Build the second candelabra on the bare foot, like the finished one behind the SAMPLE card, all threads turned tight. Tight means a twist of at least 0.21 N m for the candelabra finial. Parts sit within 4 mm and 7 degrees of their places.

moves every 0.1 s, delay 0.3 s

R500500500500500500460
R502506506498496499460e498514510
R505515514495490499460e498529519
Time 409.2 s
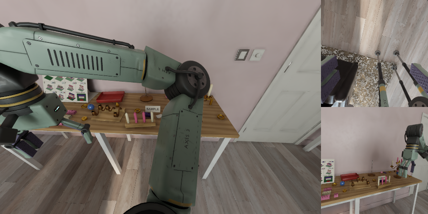C536 R434566294500600500598500521120e517532317

R506522521493486498460
R507523522493485497460
R507522521493485497460
R507522522493485496460e502520508
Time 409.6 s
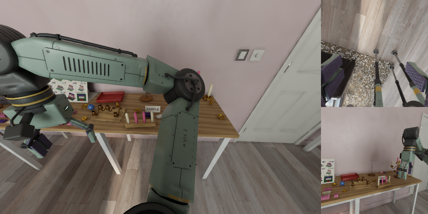C536 R435570298501600495595501530104e516538321

R507522522493485496460e504509502
R508522522494485495467e504505501
R507521521494485495500e501503501
R507521520495486495500e499501501
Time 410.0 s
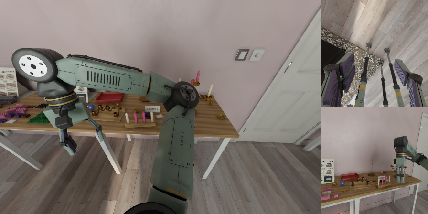C537 R438580307508599485586500551068e517550326

R506517517496488496500e499498500
R504513513497491497500e499496499
R502507508499495498500e499497499
Re500500500
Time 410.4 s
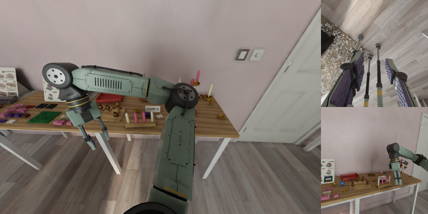C536 R441590317520596479572500569040e517552327

hold
hold
hold
R500500500 B502502499
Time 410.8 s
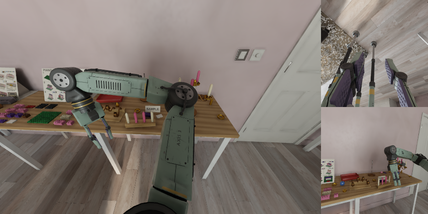C536 R442592319523595479569500573040e517551327

B508506496
B516512492
B525518489
B532523485
B539528482
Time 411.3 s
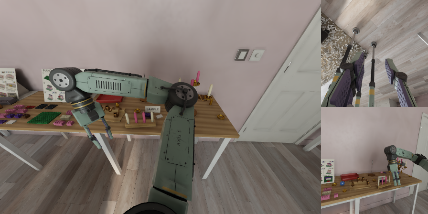C536 R442592319522595479569500572040e516551327

B543531479
B549535477
B553538475
B556540474
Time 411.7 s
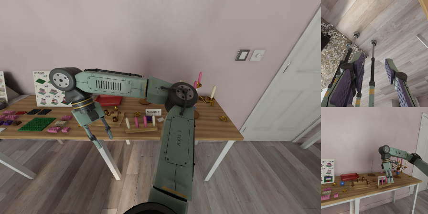C536 R442592319522595479569500572040e515551329

B558541473
B557541473
B555539474
B553537475
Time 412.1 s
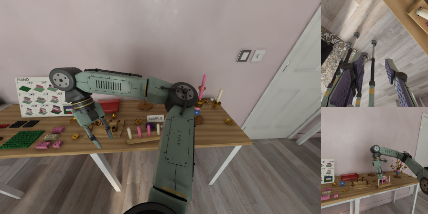C536 R442592319522595479569500572040e517551327

B550535476
B545532479
B539529481
B534525484
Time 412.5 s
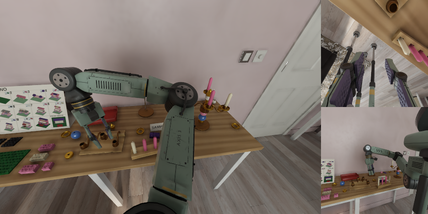C536 R442592319522595479569500572040e517551327

B525518488
B518512492
B510507495
hold
